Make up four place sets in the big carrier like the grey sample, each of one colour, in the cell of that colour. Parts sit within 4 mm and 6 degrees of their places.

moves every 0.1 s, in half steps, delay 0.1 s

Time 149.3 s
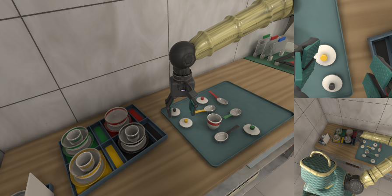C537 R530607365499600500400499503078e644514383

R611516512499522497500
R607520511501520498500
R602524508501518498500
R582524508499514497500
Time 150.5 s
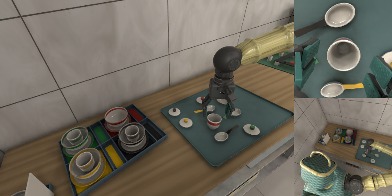C537 R561616368500600500402500522078e677526372

R500530500
R501522498
R499516497
R498508499
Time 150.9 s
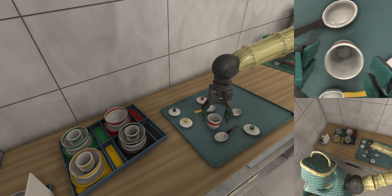C537 R561622368500600500402500522078e676528373

hold
hold
R501500498500500500460
R498500499500500500460
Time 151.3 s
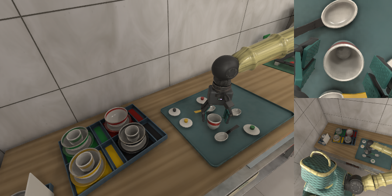C537 R561623368500600500402500522078e675528373

R498498499500500500460
R500498500500500500460
R501500498501500498490
R498500499501500498490
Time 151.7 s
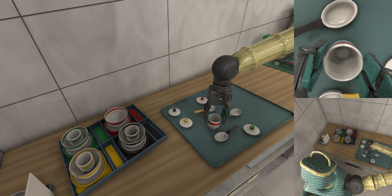C537 R561623368500600500402500522055e675528373

R498492499500500500490
R500476500e511502494
R501464498e510496493
R499458497e507492494
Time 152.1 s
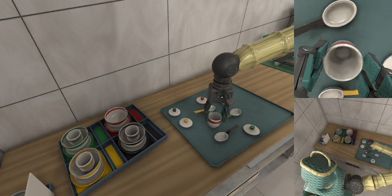C537 R561620368500600500402500522055e676528373

R498466499
R498484499
hold
hold
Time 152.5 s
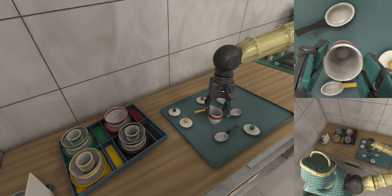C537 R561614368500600500402500522055e677527372

R479484502
R456470505
R431464508
R411466508
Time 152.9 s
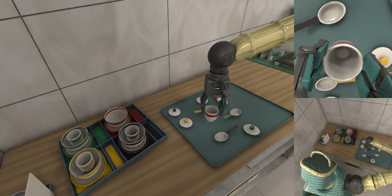C537 R555610369500600500402500522055e673523374

R401468510500498500500
R400474512
R398478511501498503500e402476524
R398480511501496503500
